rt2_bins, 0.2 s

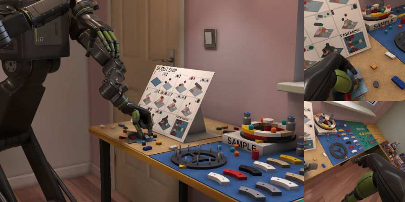R 492 -166 347, 0 0 -100, 100 0 0, 96, tips 15 -12 123, 21 106 124, 4 106 125, -13 107 122, -28 104 102. L 549 26 29, 36 -24 -90, -55 -84 0, 4, tips 16 -34 124, 15 -61 125, 7 -45 65, -10 -42 58, -22 -42 52. Base. Camera 1265 -1253 416, -47 87 -17, 88 47 -1

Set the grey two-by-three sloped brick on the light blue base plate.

0 128 128 128 128 128 128 0 128 128 128 128 128 128 128 128 128 128 128 128 128 128 128 127 128 124 128 128 128 255 128 128 128 128 128 128 128 128 128 128 128 128 128 128 128 128 128 128
